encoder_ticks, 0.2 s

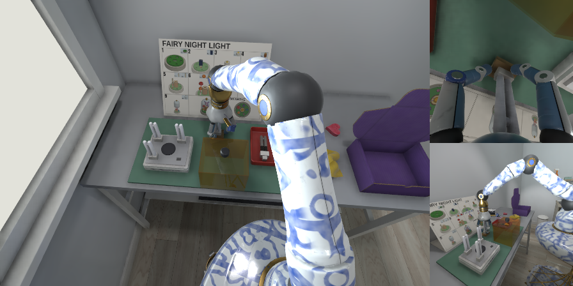R joints -35 45 6 82 -5 53 -64, 483 347 43, 0 1 -100, -28 96 1, 38, tips 0 -27 147, 23 14 147, -23 14 147. Torso joints 467. Camera 7 177 699, 52 20 -83, 36 -93 0
1649,2563,2122,2976,1988,2653,1324,38,0,-27,147,23,14,147,-23,14,147,467

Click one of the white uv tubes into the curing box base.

1649,2563,2122,2976,1988,2653,1324,28,0,-22,147,18,11,147,-19,11,147,467
